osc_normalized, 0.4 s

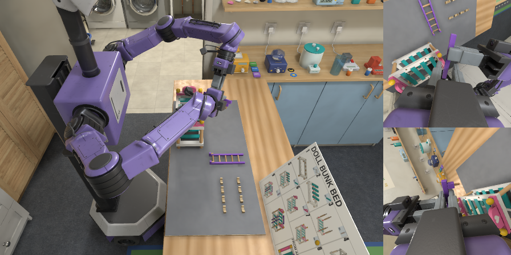R 549 -71 313, 43 75 -50, -25 -43 -87, 11. L 527 -37 330, -26 -43 -87, -43 -75 50, 28. Base. Camera 434 -801 926, 0 69 -72, 100 -1 -1

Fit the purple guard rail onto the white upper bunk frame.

[0.000, 0.000, 0.000, 0.000, 0.000, 0.000, 1.00, -0.022, -0.033, -0.069, 0.000, 0.000, 0.000, 0.40, 0.000, 0.000, 0.000]
